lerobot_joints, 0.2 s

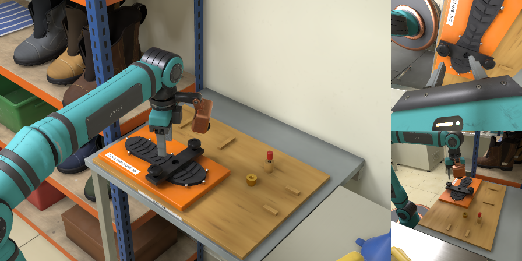R joints -18 -15 105 0 90 66, 475 131 139, 0 0 -100, 75 67 0, 56. Camera -135 -809 981, 49 65 -58, 79 -61 -1
{"j1.pos": -17.5, "j2.pos": -15.5, "j3.pos": 105.1, "j4.pos": 0.1, "j5.pos": 90.3, "j6.pos": 65.7, "grip.pos": 51}

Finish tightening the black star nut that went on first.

{"j1.pos": -17.0, "j2.pos": -12.9, "j3.pos": 102.8, "j4.pos": 0.3, "j5.pos": 89.7, "j6.pos": 31.7, "grip.pos": 51}
